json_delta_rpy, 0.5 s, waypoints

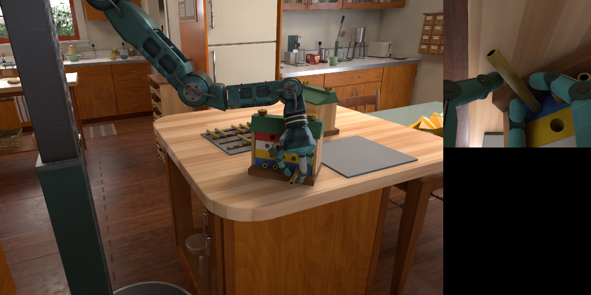R 506 -283 956, 16 15 -98, 30 94 19, 32, tips 0 -26 152, 22 12 152, -18 10 152. Base. Camera -23 -971 1377, 36 86 -37, 92 -40 -3

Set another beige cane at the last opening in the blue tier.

{"arm": {"position": {"x": -3.5, "y": -4.8, "z": 0.0}, "rotation": {"roll": 0.6, "pitch": -1.2, "yaw": 0.0}, "grip": 0.28, "thumb": {"thumb_x": 0.0, "thumb_y": 0.3, "thumb_z": -0.1}, "index": {"index_x": 1.3, "index_y": 0.6, "index_z": 0.1}, "middle": {"middle_x": -11.9, "middle_y": 6.9, "middle_z": 2.1}}}
